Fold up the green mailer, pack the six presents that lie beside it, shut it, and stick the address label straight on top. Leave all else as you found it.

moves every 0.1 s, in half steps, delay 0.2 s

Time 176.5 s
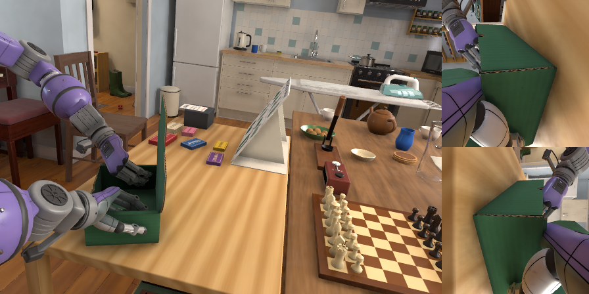C521 R468601388576561523476494597007t509533623i520554623m505557624r487557622e412542292 L458602442577561519478498598004t511466624i520448623m505447624r487447621e362540494

R505534507490512490500m500501500
R505530507493510489500t507513497
R503526505497506490500
R502516504499500494500i500499500
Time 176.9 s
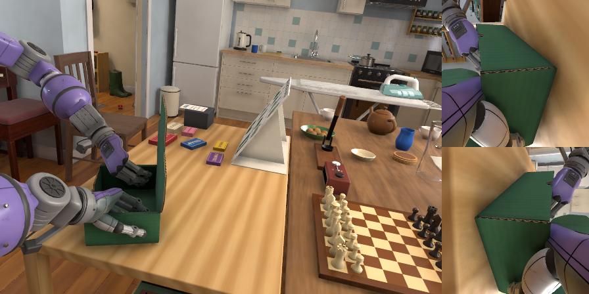C521 R468603388579561511485502599007t510534623i520555624m505558624r487557622e412544294 L458602442577561519478498598004t511466624i520448623m505447624r487447621e362540494

R503506502501498498500
R505504504502498497500i500499499
Rt506512496
hold
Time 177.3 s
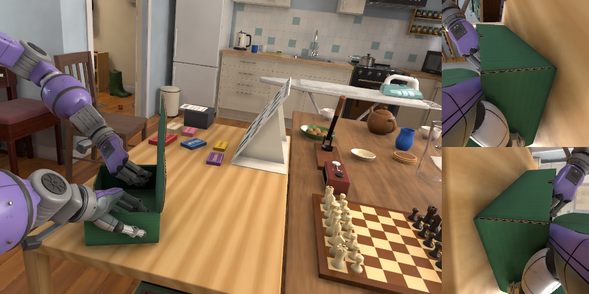C521 R468603388578562509486504599007t510535623i520555624m505558624r487557622e413544295 L458602442577561519478498598004t511466624i520448623m505447624r487447621e362540495

hold
R502494504t504515495i500497499m500499499 L501492493
R500482503t505523491i500492497m500497498 L501480493t504467485i500511495m500507496r501503499
R499482504t504524490 L501478493t503468486i500510495
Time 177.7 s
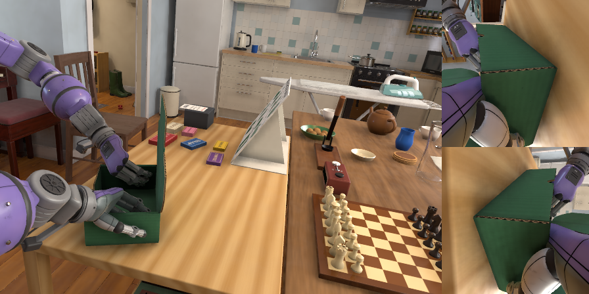C521 R468602388579561509486504599007t512535623i520555623m505558624r487557622e413545295 L458602442577561519478497598004t511466624i520448623m505447624r487447621e362540495

Rt504525490i499490496m500496499r501495498 Lt503469486m500506496
Lt503470487i500509496m500506497
R498498506t503524490
Ri500490496 Lt503471488i499508496
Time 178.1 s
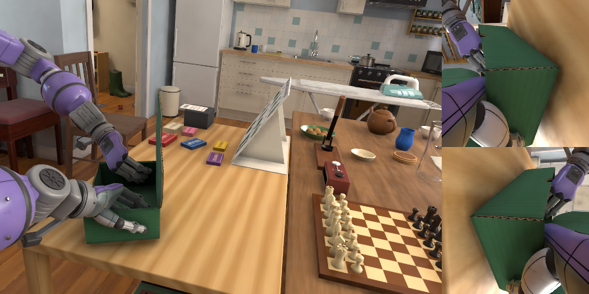C521 R469600388579560509486504599004t512536623i520555623m505556623r488556622e413543294 L458600442578560518479498598004t511466624i521447623m504447624r488447621e362538496

B500502499
B500504496
B501508493
Rt503525490 B501511490
B501515488
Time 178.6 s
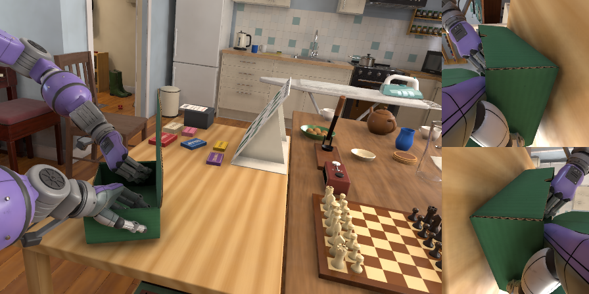C521 R469600388580560509486504599004t512536623i521555623m505556623r488556621e412543294 L458600442578560518479498598004t511466624i521447623m503447624r488447621e362538496

Rt502524490 B501518486
R497500508 B502520483
B502523480
Lt502472488i500509496m501506497r500503499 B502526478
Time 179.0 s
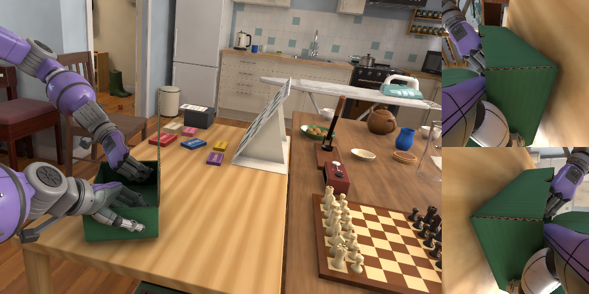C521 R468600389580560506489504599004t512536623i521555623m505556623r488556621e408543297 L459600443579560515483498598004t511466624i521447623m503447624r488447621e364538501

B503529476
Rt502524490 B503531475
Rt501524490 Li499508497 B503532473
B503534471
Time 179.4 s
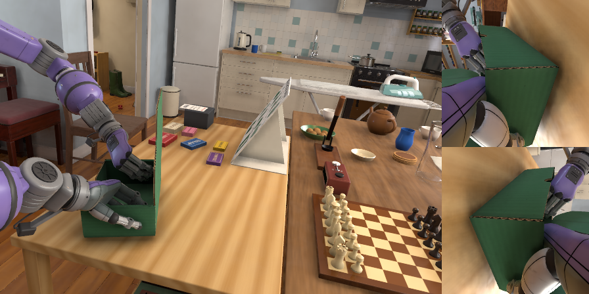C521 R466600391580560501496504600004t512536623i521555623m505556623r488556621e400543303 L460600446579560510489498599004t511466624i522447623m504447624r487447621e370538509

B503535470
B504537469
B504538468
L501498494 B504540467
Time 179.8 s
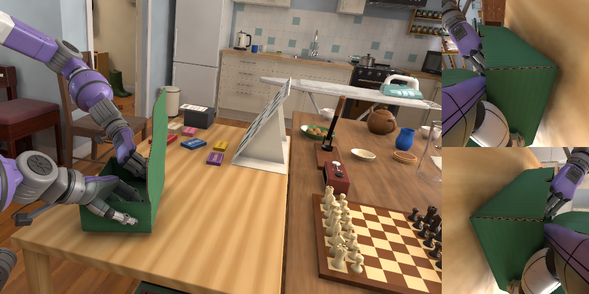C521 R463600394580560494504504600004t511536623i521555623m505556623r488556621e390543312 L462600449580560503498498600004t511466624i521447624m504447624r487446622e378538520

B504540467
B504540466
Rt500524489 B504540466
Rt500524490 B504540467
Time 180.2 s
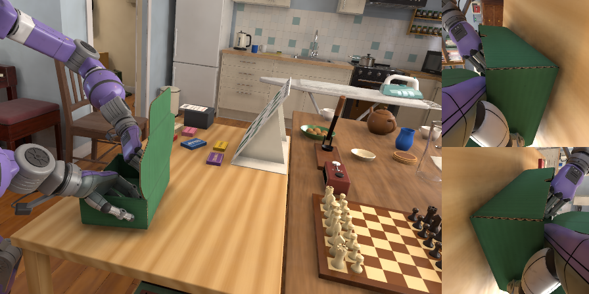C521 R461600398579560487514504599004t511536623i521555623m505556623r488556621e380543323 L465600453580560495507498600004t511466624i521447624m504447624r487446622e388538531

B504539467
B503537468
Rm500496498 B503538468
Rr500497499 B503536470
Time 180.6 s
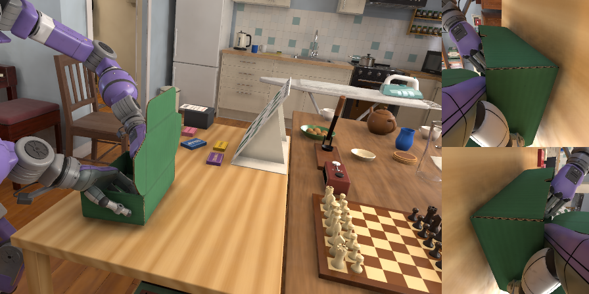C521 R459600402577560479524504597004t511536623i521555623m505556623r488556622e371543335 L469600456579560488517498599004t511466624i521447624m504447624r487446622e399538542

B504534472
B503533472
Rr500496498 B503530474
B502528477
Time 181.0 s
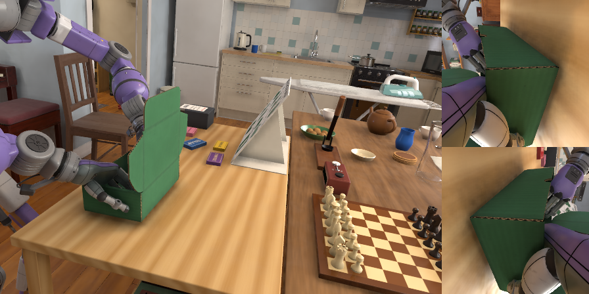C521 R457600406575560472532504595004t511536623i521555623m504556623r488556622e364543347 L472600458578560480526498597004t511466624i521447624m504447624r487446622e410538550

B502526479
Rt500524489 B502523481
B502520483
B502516486
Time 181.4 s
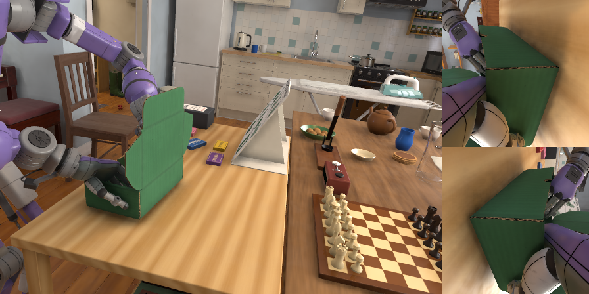C521 R456600409573560467539504592004t511536623i521555623m504556623r487556621e359543357 L474600460576560475533498594004t511466624i521447624m504447624r487446622e420538556

Rt500524490 Lt502472489i499509496 B501514488
B501511491
Rt499524490 B500507494
B500504497
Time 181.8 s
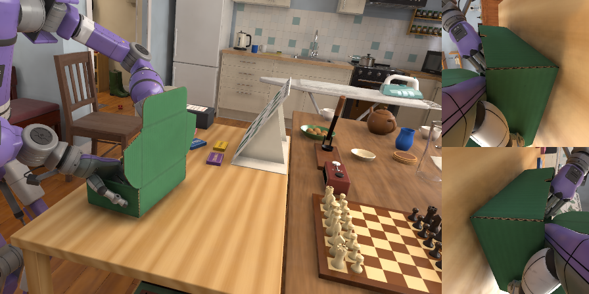C521 R455600410571560464543504590004t511536623i521555623m504556623r487556621e356543363 L476600461575560472537498593004t511466624i521447624m504447624r487446622e426538559

hold
hold
hold
R518500501502490500500 L498498494498492500500
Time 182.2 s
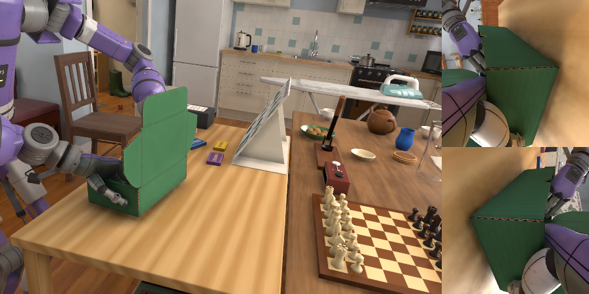C521 R455600411571560463544504590004t510536623i521555623m504556623r487556621e356543365 L477600461575560471538498592004t511466624i521447624m504447624r487447622e427538560

R536502497502480500500 L498500494498482500500
R547502493502476500500i500491496r501497499 L498502494500478500500
R542502495502476500500 L501502492500480500500
R530506498502484498500 L501506492498486500500
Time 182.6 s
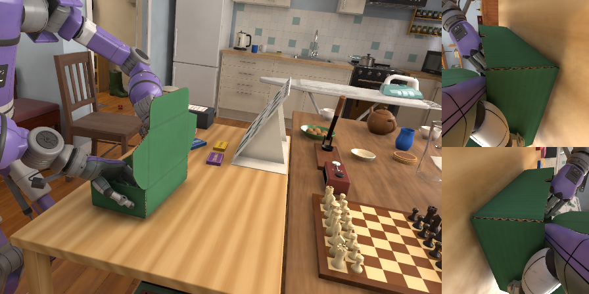C521 R460600410574560469536504593004t510536623i521555623m504556623r487556621e359541364 L477600462577560477530498595004t511466624i521447624m504447624r487447622e425543560

R516512503502492498500 L498510494
R504510506i499492497
hold
R502502506500498500500
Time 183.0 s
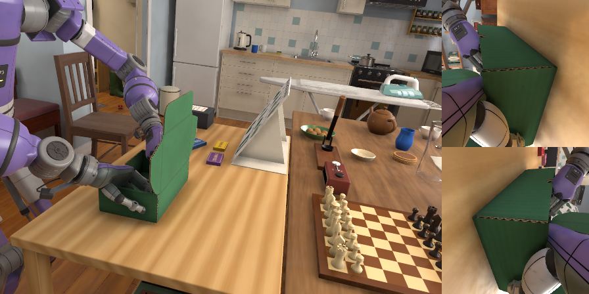C521 R465602409576560476528503596004t510536623i521554623m504556623r488556621e366536364 L478602462578560484521498598004t511466624i521447624m504447624r487447622e421549559

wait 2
Rt499519493i500493498m500497499 Lt501478492i499507497m500504498
Rt499506498i500498499m500499499r500499500 Lt500492498i500502499m500502499r500501500
Rt500499500i500501500m500501500r500501500 Lt500501500i500499500m500499500r500499500
Rt500499500i500502500m500502500r500502500 Lt500501500m500498500r500498500
Rt500499499i500502500m500503500r500503500 Lt500501499i500498500m500498500r500497500
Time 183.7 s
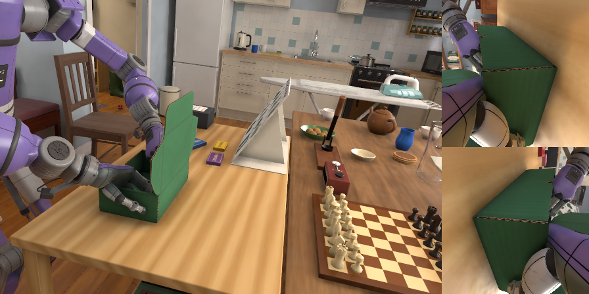C521 R465602409576561476528503596005t510535623i521555624m504556623r488556622e367536365 L478602462578561485521498598005t511467625i521447624m504447624r487446622e422549559

Rt500500499i500503500m500503500r500503500 Lt500500499i500497500m500497500r500497500
Rt500496500i500506501m500506501r500507500 Lt500503499i500493500m500493500r500493500
Rt503495500i500507501m500506501r500509500 Lt502505499i500490501m500490500r500491500
Rt504495501i500506501m500505502 Lt504503500i500492502m500492501r500491500
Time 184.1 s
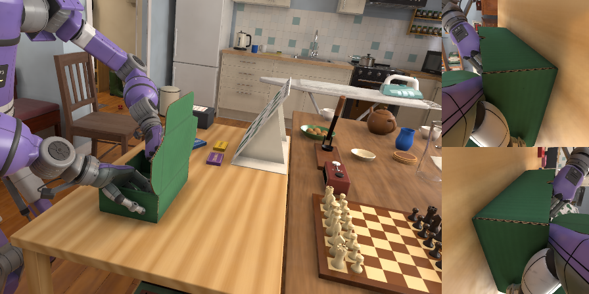C521 R465602409576560477527503596012t511531623i521557624m504559623r488559622e367536365 L477602461578561484522498598012t511471625i521445624m504444624r487444622e421549559

Rt505496501i500504501m500503502r500503500 Lt503501500i500495501m500495501
R502498500500500500500t504495501i500505501m500504501r500503500 L502500500t502501501i500496501m500496501r500495500
R504488500504496504500t503495500i500505500m500504500r500503500 L504490498502498504500t500502500i500496500m500496500r500496500
R506474498507496511500t501497500i500503500r500502500 L504476498503494512500t500501500
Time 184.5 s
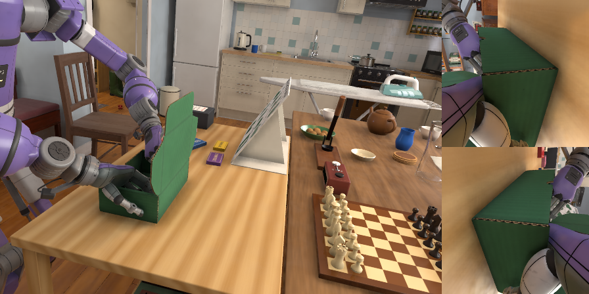C521 R465602410576560477527503596025t515525624i521565625m504565625r488567622e367536365 L477602461578560483522498598026t514475624i521435625m504434625r487433622e421549559

R496456498511502521500t499495500i500507500m500507500r500506500 L496456502502490522500t500506500i500493500m500493500r500493500
R482446501514508529500t498491500i500511500m500512500r500511500 L483444507500488530500t500511500i500488500m500488500r500489500
R474436500522512534500t498487500i500515500m500516500r500516500 L477436510495488538500t500516500i500484500m500484500r500487500
R476434500528512534500t499485500i500516500m500516500r500515500 L479434513489488543500t500516500i500484500m500485500r500485500
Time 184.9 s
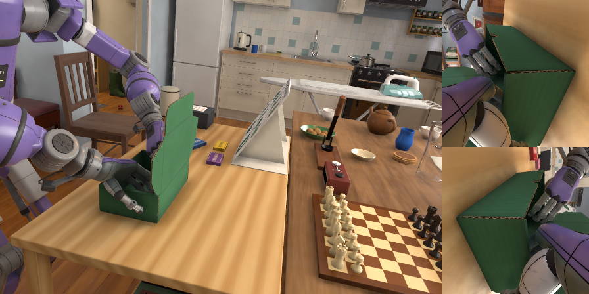C521 R465597410572567481526500597035t517520624i521571625m504571625r488571622e372525363 L477597461573567487518499598033t515477624i521429625m504429625r487428622e425544559

R478436492528514532500m500510500r500510500 L483436513487486539500
R479456484521514521500t500495500i500505500 L487458517492486526500
R477472480513514513500 L490476521495484514500
R475480480511512509500 L490482523497484508500
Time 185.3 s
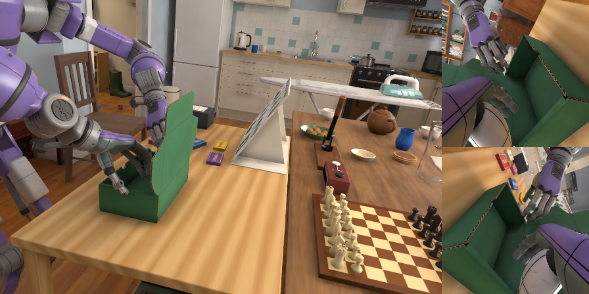C521 R460584410553584489535490593070t515504625i521590626m504590625r487589622e378498363 L472584464553584488508509599070t515496625i521410625m504411625r487410622e428533563

R475480480510512507500e471482488 L490484525498484506500
R475482482510512507500e467490486 L492484526498484506500
R475482478511512509500t500504500i500496500m500495500r500496500e459498481 L492486528497482508500t500505500i500495500m500495500r500495500
R472484472513514509500t500509500i500490500m500490500r500490500e451506479 L491492535495480510500t500508500i500492500m500491500r500492500
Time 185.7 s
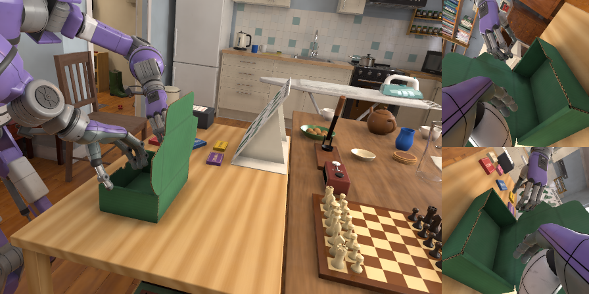C521 R454579406546589492544485588072t515503625i521591626m504590625r487591622e374491362 L469580469547588492495512599073t515497625i521409625m504410625r487409622e426532567

R464486463515516511500t500503500i500499500m500499500r500495500e442512476 L493498546495478510500m500493500
R463486461515518511500t500499500i500500499m500499500r500499500e437510478 L493498548497478508500
R465490461515518511500t500503500i500496500m500496500r500497500e441512482 L493498548497478508500
R451486448521522514500t500503500i500495500m500495500e417520480 L489500567495470514500
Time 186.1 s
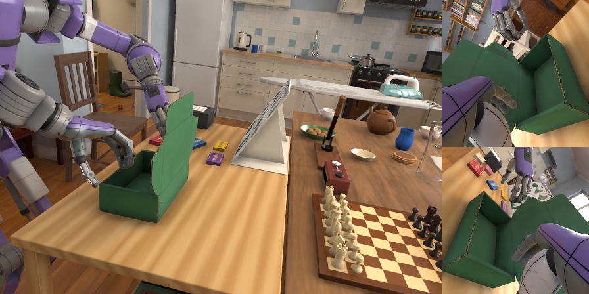C521 R448576400540592496554480582060t515509625i521584626m504584625r487583622e363492358 L468578477543590496480514597088t515505625i521402625m504402625r487402622e422531573

R433482433527530518500t500504500i500496500r500497500e387534480 L487502593491458517500
R429500431531534520500t500501500e393546488 L483504605491454519500
R438526440531534520500t500508500i500495500m500497500e420550498 L482508607490452521500
R463528459521524514500t500502500i500499500m500499500e454534503 L486514611492450522500
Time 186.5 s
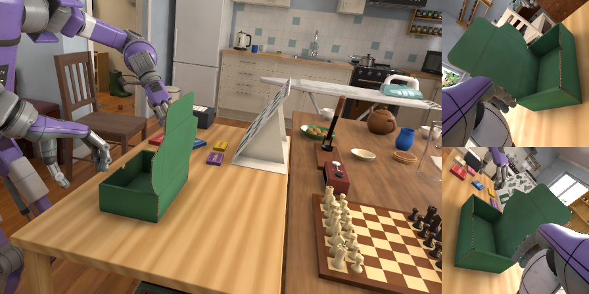C521 R437573389531595504569475568055t515511625i521581625m504581625r487581622e345497353 L465578492534594501457515589089t515505625i521401625m504401625r487401622e413526583

R487512485508510507500e484514503 L486516611492452522500
Ri500502500m500501500 L484524611493454520500
L484534607491454519500
L488552583491452519500
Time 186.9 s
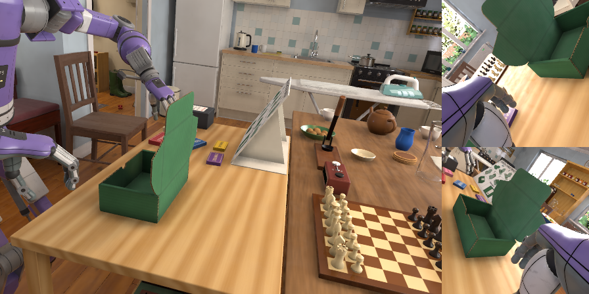C521 R428577381523596515582473551050t515514625i521579625m504580625r487581622e333504353 L461581515519598504427512567089t515506625i521401625m504401625r487401622e400514594

L494570554492452522500
L498556526495468516500
L499524510
R500500500
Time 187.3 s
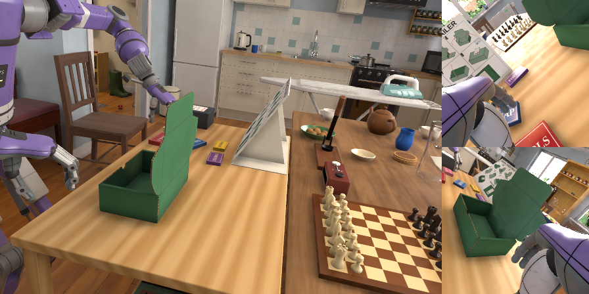C521 R428577381522596514582473551052t515513625i521580625m504580625r487581622e334504353 L457591533503600501407503537089t515506625i521401625m504401625r487401622e395509597

hold
hold
hold
hold
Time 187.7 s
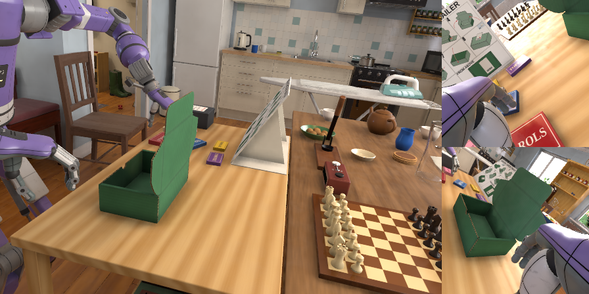C521 R428577381522596514582473551052t515513625i521580625m504580625r487581622e334504353 L457594534500600500405501532089t515506625i521401625m504401625r487401622e395510596

L502498500
hold
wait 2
L500520504
L499540508
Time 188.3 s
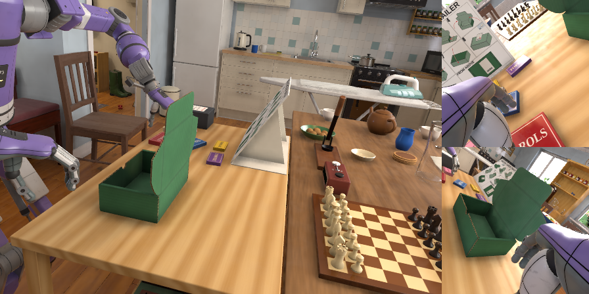C521 R428577381522596514582473551052t515513625i521580625m504580625r487581622e334504353 L457594534501600500405501532089t515506625i521401625m504401625r487401622e395510596

L500550506
L500546502t500498500i500503500m500503500r500502500
L500530500t500496500i500505500m500505500r500504500
L500516500t500496500i500505500m500505500r500504500
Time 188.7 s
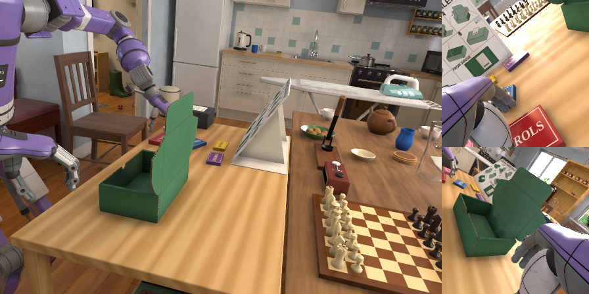C521 R428577381522596514582473551052t515513625i521580625m504580625r487581622e334504353 L457601535500600500405500532089t515506625i521401625m504401625r487401622e397513595

Lt500496500r500504500
L500502500i500502500
Lt500492501i500505501m500503500
Lt500497500i500505500m500505500r500504500
